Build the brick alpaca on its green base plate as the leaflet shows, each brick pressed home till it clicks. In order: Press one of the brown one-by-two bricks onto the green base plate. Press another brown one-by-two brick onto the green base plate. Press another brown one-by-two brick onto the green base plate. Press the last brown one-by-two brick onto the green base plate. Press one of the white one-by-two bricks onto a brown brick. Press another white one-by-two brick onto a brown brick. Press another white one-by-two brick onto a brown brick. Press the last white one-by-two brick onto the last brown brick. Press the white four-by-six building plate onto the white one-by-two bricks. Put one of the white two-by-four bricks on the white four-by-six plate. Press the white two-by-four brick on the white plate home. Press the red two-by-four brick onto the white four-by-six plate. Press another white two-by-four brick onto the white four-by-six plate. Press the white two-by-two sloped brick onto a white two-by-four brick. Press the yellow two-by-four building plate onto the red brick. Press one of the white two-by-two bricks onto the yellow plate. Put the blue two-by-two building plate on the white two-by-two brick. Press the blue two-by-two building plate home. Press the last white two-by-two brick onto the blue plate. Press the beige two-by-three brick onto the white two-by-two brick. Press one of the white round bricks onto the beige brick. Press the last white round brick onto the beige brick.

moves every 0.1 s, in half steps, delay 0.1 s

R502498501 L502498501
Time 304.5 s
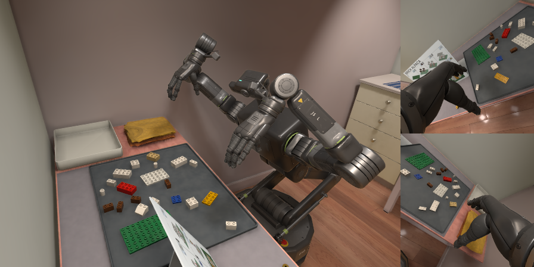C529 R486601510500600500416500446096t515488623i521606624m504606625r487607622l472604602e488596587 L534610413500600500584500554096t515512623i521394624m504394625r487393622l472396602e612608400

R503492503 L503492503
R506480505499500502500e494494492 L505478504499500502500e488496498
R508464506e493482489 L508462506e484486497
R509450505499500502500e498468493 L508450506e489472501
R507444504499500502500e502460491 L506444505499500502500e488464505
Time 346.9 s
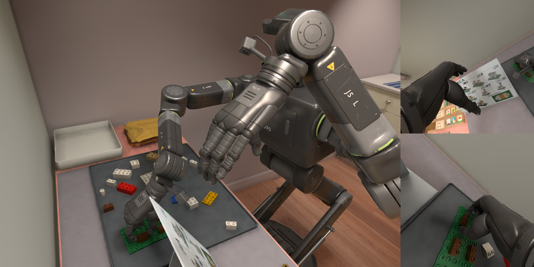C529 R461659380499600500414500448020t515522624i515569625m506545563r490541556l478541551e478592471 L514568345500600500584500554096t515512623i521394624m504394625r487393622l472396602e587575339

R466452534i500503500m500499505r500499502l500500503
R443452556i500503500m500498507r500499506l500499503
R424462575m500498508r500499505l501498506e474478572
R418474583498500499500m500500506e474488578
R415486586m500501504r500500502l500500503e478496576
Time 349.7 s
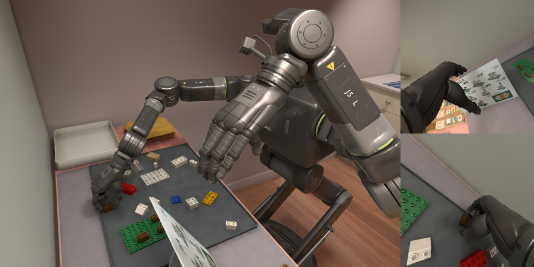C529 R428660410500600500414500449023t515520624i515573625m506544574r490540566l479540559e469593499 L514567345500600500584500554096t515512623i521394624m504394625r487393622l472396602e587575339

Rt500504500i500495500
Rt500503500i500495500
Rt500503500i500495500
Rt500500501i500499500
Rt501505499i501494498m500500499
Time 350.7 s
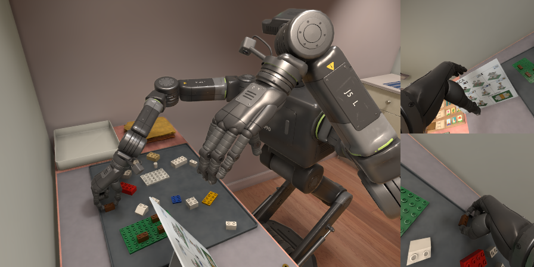C529 R428660410500600500414500449015t515525624i516567625m507544571r490540563l479540557e469593499 L514567345500600500584500554096t515512623i521394624m504394625r487393622l472396602e587575339

Rm500500497l500500498
Rm500500497r500500497l500500498
hold
R502496501m500500497r500501497l500501498
R504482498
R512466492
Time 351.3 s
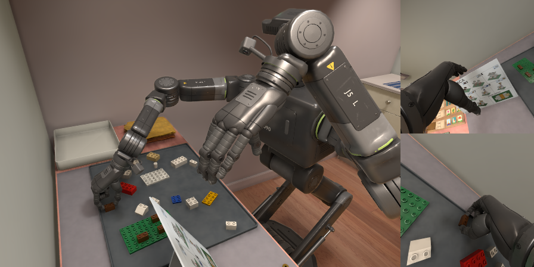C529 R428660410500600500414500449015t515525624i515566625m507544566r490540558l479540554e469593499 L514567345500600500584500554096t515512623i521394624m504394625r487393622l472396602e587575339

R535456474500498500500m500501498r499501499l500501498e503474481
R560458456e506474468
R581468440500498500500e509480452
R586480434500498500500r500501499e511490444
R585496436e513498441
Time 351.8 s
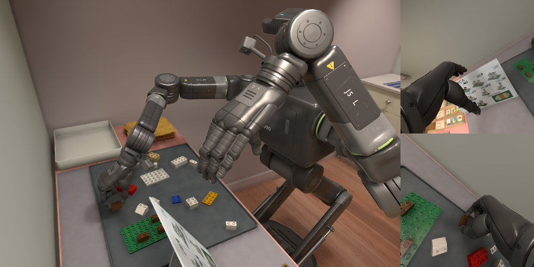C529 R440652401500600500415500448015t515525624i515566625m507545563r490542557l478542551e470588491 L514567345500600500584500554096t515512623i521394624m504394625r487393622l472396602e587575339

R574506442500498500500e515504445
R555516460499498502500
R534524479
R516522493
R504512498
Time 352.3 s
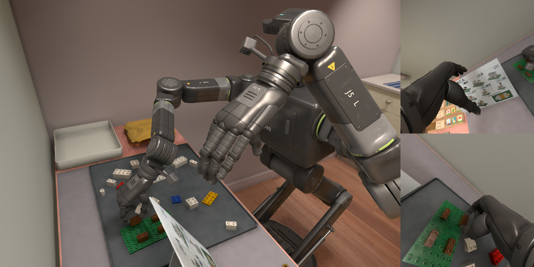C529 R454654390499600499415499447015t515525624i515566625m507545563r490542556l478542551e473589482 L514567344500600500584500554096t515512623i521394624m504394625r487393622l472396602e587575339

hold
hold
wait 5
R501498506
hold
hold
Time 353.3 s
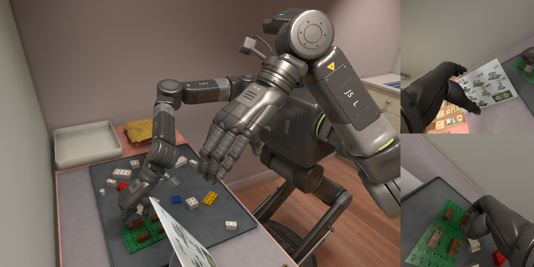C529 R455656390499600499415499447015t515525624i515566625m507545563r490542556l478542551e473590482 L514568345500600500584500554096t515512623i521394624m504394625r487393622l472396602e587575339

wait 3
R502500501
hold
R500498503
hold
hold
R502502501
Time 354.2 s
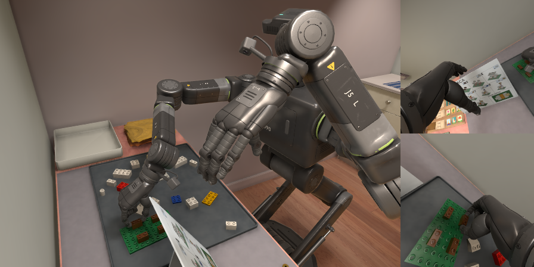C529 R455656390499600499415499447015t515525624i515566625m507545563r490542556l478542551e473590482 L514568345500600500584500554096t515512623i521394624m504394625r487393622l472396602e587575339

R500506500
R502508501
R502506501
R502504501
R500506503
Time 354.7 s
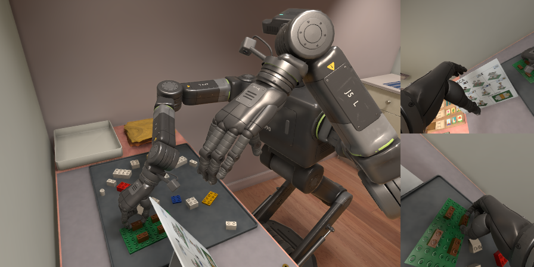C529 R455658390499600499415499447015t515525624i515566625m507545563r490542556l478542551e473592482 L514567345500600500584500554096t515512623i521394624m504394625r487393622l472396602e587575339

R500508503
R500512503
R500512503
R500512503
hold
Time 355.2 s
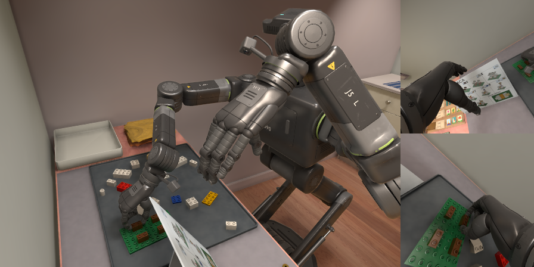C529 R455659390499600499415499447015t515525624i515566625m507545563r490542556l478542551e473592481 L515567345500600500584500554096t515512623i521394624m504394625r487393622l472396602e587575339

R500512503
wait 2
R502504504t501508498i501492498
R502498504t500501500i500500501
Rt500499500i500501500
Rt500498500i500501500
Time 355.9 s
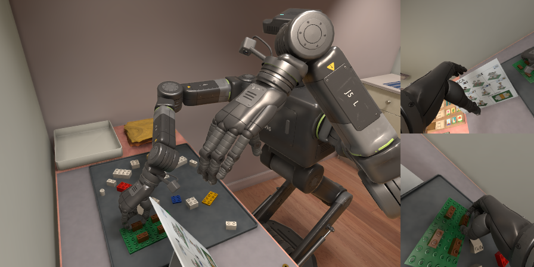C529 R455659390499600499415499447016t514525624i515567625m507545563r490542556l478542551e473592481 L514568344500600500584500554096t515512623i521394624m504394625r487393622l472396602e587575339

Rt500498500i500502499
R500494503t500497500i500502500
R500484503500498500500t500496500i500504500
R502472504t500498500i500504500m500499502r500499502l500499501e499480504
R504462511500496500500m500499506r500499504l500499504
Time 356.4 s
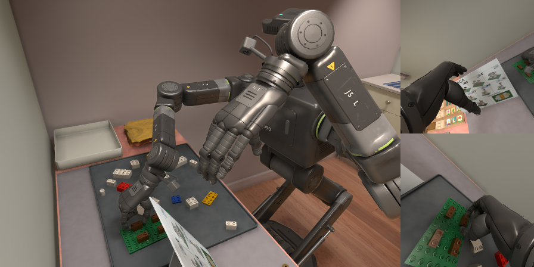C529 R455658390499600500415499447022t514521624i515570625m507545563r490542556l478542551e473592482 L514567345500600500584500554096t515512623i521394624m504394625r487393622l472396602e587575339

R506458518500494500500m500498507l500499503
R507462519500492500500t501500500m500499507r500499506l501499505
R506474515m499500505l500500503
R504484508m499501504r500499504l500500503
Rm500500502r500500502l500500502
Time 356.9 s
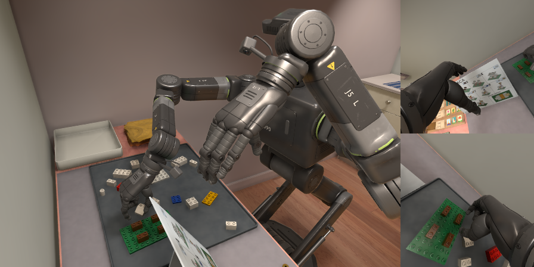C529 R456650393499600499418499443023t515520624i515573625m507543572r490540563l478540556e472587486 L514567345500600500584500554096t515512623i521394624m504394625r487393622l472396602e587575339

Rm500500502r500500502
Rr500500502
Rl501500501
Rt500499501i500502501
Rt500492502i501509502m500501510
Rt500481502i502520501m499511532
Rt500474499i505523499m498540547l500499501
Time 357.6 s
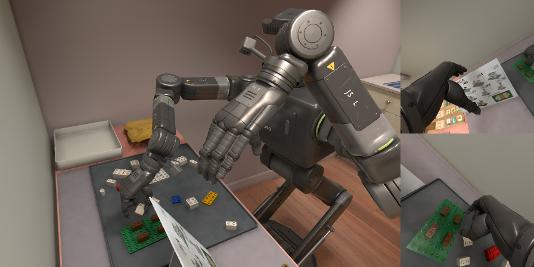C529 R456649393499600500418499443031t515516625i515580627m506543580r490540566l479540559e471586486 L514567345500600500584500554096t515512623i521394624m504394625r487393622l472396602e587575339

Rt500476497i507522497m498559539
Rm501552520
Ri504507499m502526503
Rm502511500
hold
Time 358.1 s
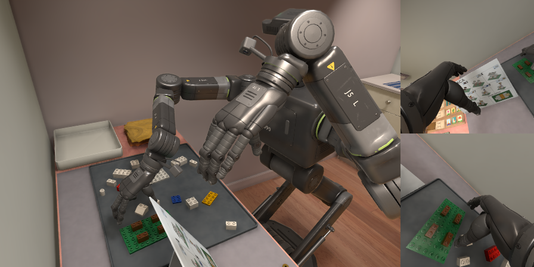C529 R456649393499600500418499443096t515489623i523605624m505602626r490540566l479539560e471586486 L514567345500600500584500554096t515512623i521394624m504394625r487393622l472396602e587575339

Rt500507502i501498501m500497500
R500494503t500513502i500494501m500489500
R501488506500498500500t500516501i500489500
R504482511500494500500i500489500m500489500
R507480519500492500500t500509499i500490499m500489499
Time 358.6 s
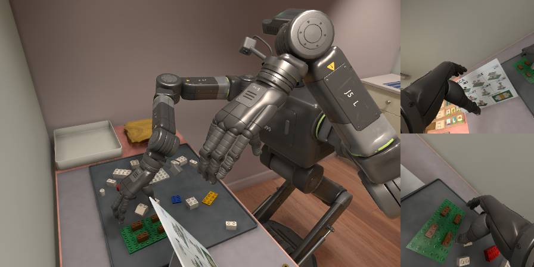C529 R456649393499600500418499442082t515500625i523598626m506596626r490540566l479539560e471586487 L514568345500600500584500554096t515512623i521394624m504394625r487393622l472396602e587575339

R510482529498488499500t500510500i500489500m500489500
R512488539500484500500t500514500i500488500m500488500
R517494545500482500500t500513500i500487500m500488500e492492550
R520498551500480500500t500504500i500492500m500492500e492492559
R520504554501480498500t501505499i500497500m500497499r500500499l500500499
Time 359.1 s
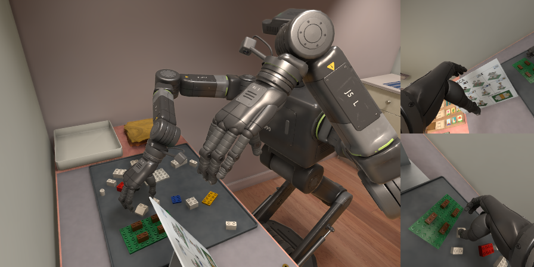C529 R458646400499600500425499434047t515517624i523580625m506579625r490540566l479539560e469584496 L514567345500600500584500554096t515512623i521394624m504394625r487393622l472396602e587575339

R519508552501480498500t500498500i500499500m500499500r500501500l501500500
R517512548500482500500t500499500i500499500l501500500
R517514545500482500500t500510498i500493499m500494499r500500499l500500499
R515516538501484498500t500501500i500499500m500499500r500499500l499500500
R511518530501486498500t500505500i500498500m500498500
